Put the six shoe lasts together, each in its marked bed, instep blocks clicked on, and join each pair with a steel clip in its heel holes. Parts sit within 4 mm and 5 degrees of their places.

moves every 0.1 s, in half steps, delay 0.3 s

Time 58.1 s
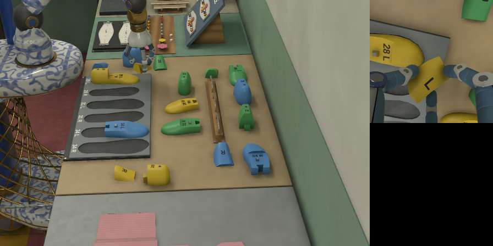C534 R460749712503600503594498466043t500470646i525514646m474516646e405641748

R432514503501558503500
R453518502499534502500
R477512501499514502500
hold
hold
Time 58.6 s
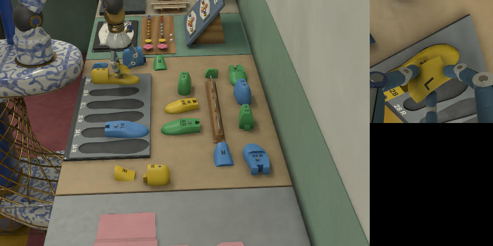C534 R440752713504600502555499416043t500470646i525514646m474515646e394635753

R500500500
Rm510490496
R493504502502498494500
R489506503503498490500
R487508500503498490500
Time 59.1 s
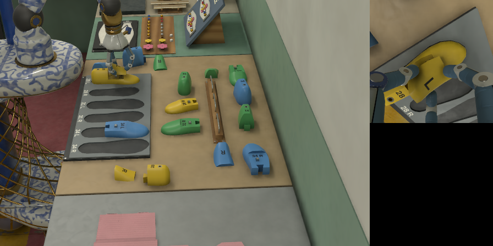C534 R439753713503600501552499414043t500470646i525514646m474515646e393635754

R489508501502500492500
R492508499
R494508500501500498500
R497510501t500510497i493496498
R498512499
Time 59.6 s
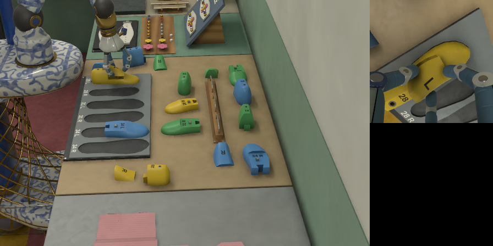C534 R436755714510599504552498415043t500470646i524514646m473515646e390633750

R498514499
R500514500
hold
hold
R500506500t500507498i495497498m507492497
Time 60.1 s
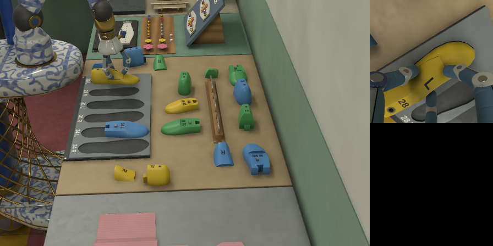C534 R436758714511599504552497415043t500470646i524514646m473515646e392633749

Rt500502499i498499499m502497499
Rt500499500i501500500m499500500
Rt500499500i501501500m499501500
Rt500498500i502502500m498501500
Rt500498500i503502501m498501500
Rt500495500i508505501m495502500
Rt500494500i510506502m494503501
Rt500496500i512507502m496502500
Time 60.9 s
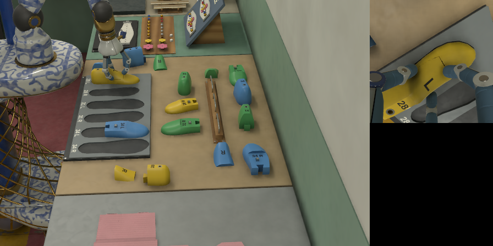C534 R436758714511599503552497415047t500467646i524514645m472517646e392633748

Ri512507502m499501500
R502500501i513508503
R504492501499500502500i514508503
R504484501500500506500i505503501
R504476501497498522500i497498499
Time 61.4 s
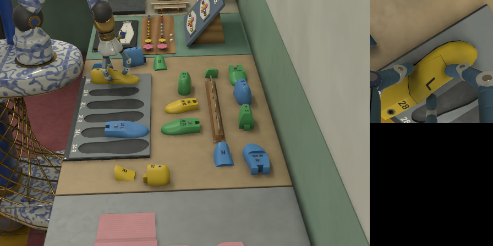C534 R435758714511599504552497415056t500462646i528516645m467519646e392633748

R504476501496498539500t500503500i497498499m502499500
R505478504494500544500t500505500i495497499m504497500
R503480503495500542500i496497500e554552547
R502488501498500527500t500505500i496498500m504498500
Rt500505500i496498500m504498500
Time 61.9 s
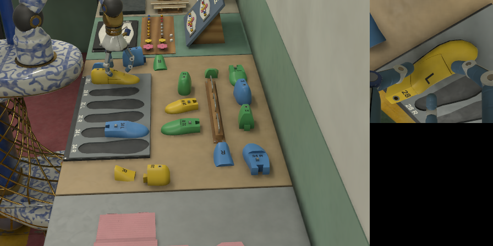C534 R436753714492600502553506415061t500463646i536521647m468519646e396637755

R500500500499500502500t500505500i496498500m504498500
Rt500505500i496498500m504498500
Rt500505500i496498500m504498500
Rt500505500i496498500m504498500
Rt500505500i496498500m504498500
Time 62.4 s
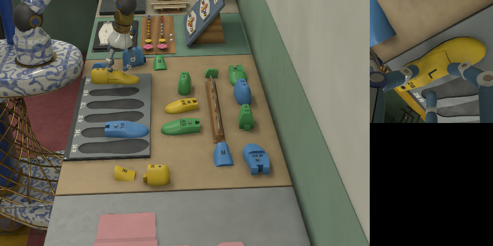C534 R436751714476597500551513415047t500471646i530517646m474515646e403644761

Rt500505500i496498500m504498500
Rt500505500i496498500m504498500
Rt500505500i496497500m504497500
Rt500505500i496497500m504497500
Rt500505500i496497500m504497500
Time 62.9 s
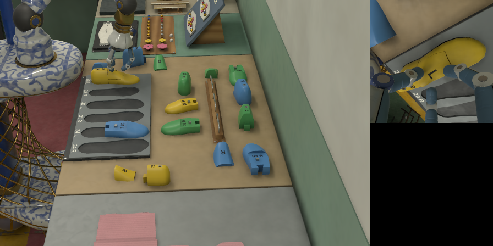C534 R436751714476597500551512415033t500479646i524514646m479513646e403644761

Rt500505500i496498500m504498500
Rt500505500i496498500m504498500
Rt500505500i496498500m504498500
Rt500505500i496498500m504498500
R498502499t500505500i496498500m504497500
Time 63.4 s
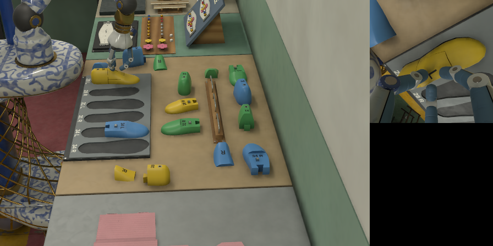C534 R436751714476597500551512415019t500487646i519511646m485509646e403644761

Rt500505500i496498500m504497500
Rt500504500i496497500m504497500
Ri496497500m505498500
R500502500i496497500m505497500
R500504500i495498500m506497500
